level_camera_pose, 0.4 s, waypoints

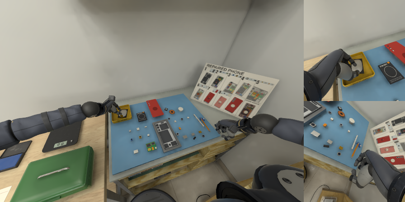R 383 523 282, 3 99 -16, -19 17 97, 4, tips 18 33 106, 18 61 108, 6 43 74, -10 40 66, -21 39 59. L -210 502 440, 45 88 15, 31 0 -95, 6, tips 15 -32 125, 16 -62 126, 7 -44 74, -10 -40 66, -21 -39 59. Base. Camera 1460, 0 68 73, 100 0 0
R596631321503599484481517597004t500500500i500500500m500500500r500500500l500500500 L448625360545588515531500405006t500500500i500500500m500500500r500500500l500500500 B500500500

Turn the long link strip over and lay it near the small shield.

R594630325506599491443511582003i499500500 L448625360545588515531500405004i500501499
